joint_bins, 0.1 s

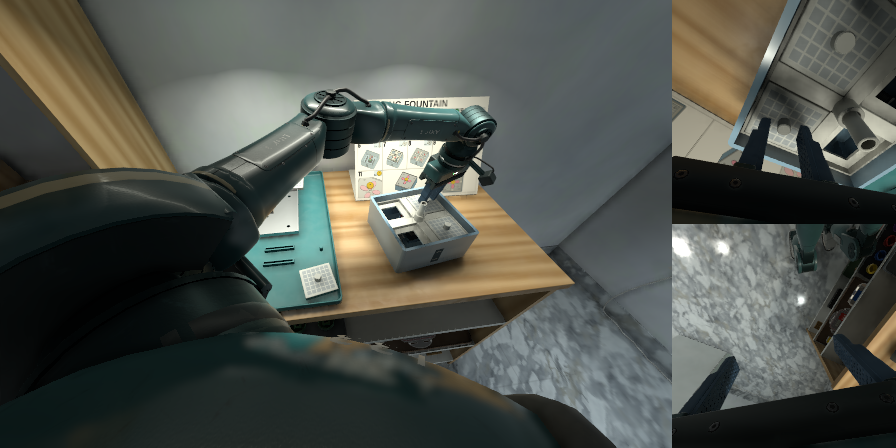R joints -4 118 34 124 -50 96 -134, 295 -294 320, 0 0 -100, 0 100 0, 110. L joints 92 21 -100 56 -93 87 -70, 613 203 95, 4 18 -98, -96 27 0, 32. Torso joints 353. Base. Head 43 46. Camera 88 56 482, 51 48 -71, 69 -73 0

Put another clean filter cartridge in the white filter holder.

128 128 128 128 128 128 128 255 132 136 129 136 129 132 127 73 128 128 128 128 128 128
